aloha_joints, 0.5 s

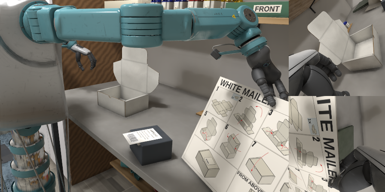R joints 101 75 -95 66 54 -80 -15, 415 -726 1066, -53 -58 -62, 84 -25 -48, 0, tips 15 40 124, 21 51 126, 2 51 125. L joints 130 80 -146 129 73 -22 8, 405 254 973, 12 -12 -99, -70 70 -17, 35, tips 15 -22 124, 21 -72 125, 4 -72 125. Torso joints 336. Base. Camera -176 -942 1269, 60 72 -33, 77 -64 2
[2.267, 1.396, -2.556, 2.255, 1.274, -0.385, 0.146, 0.37, 0.015, -0.022, 0.124, 0.021, -0.072, 0.125, 0.004, -0.072, 0.125, 1.768, 1.313, -1.657, 1.149, 0.946, -1.396, -0.260, 0.00, 0.015, 0.040, 0.124, 0.021, 0.051, 0.126, 0.002, 0.051, 0.125, 0.336, 0.000, 0.000, 0.000]

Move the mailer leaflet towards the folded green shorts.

[2.270, 1.399, -2.556, 2.256, 1.278, -0.387, 0.141, 0.37, 0.016, -0.022, 0.124, 0.021, -0.072, 0.125, 0.004, -0.072, 0.125, 1.779, 1.202, -1.738, 0.969, 1.002, -1.313, -0.292, 0.00, 0.016, 0.079, 0.101, 0.018, 0.022, 0.108, 0.005, 0.039, 0.118, 0.335, 0.000, 0.000, 0.000]
